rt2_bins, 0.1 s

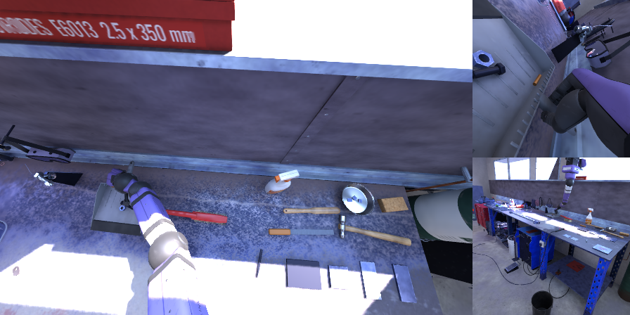R 397 561 927, 29 11 -95, 0 99 11, 16, tips 14 29 122, 17 60 122, 4 60 123, -13 61 120, -28 56 107. Base. Head 5 69. Camera 256 4 1712, 36 3 -93, 8 -100 0

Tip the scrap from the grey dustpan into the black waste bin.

0 122 124 128 128 127 119 252 128 128 128 128 128 128 128 128 128 128 128 128 128 128 128 128 128 128 128 128
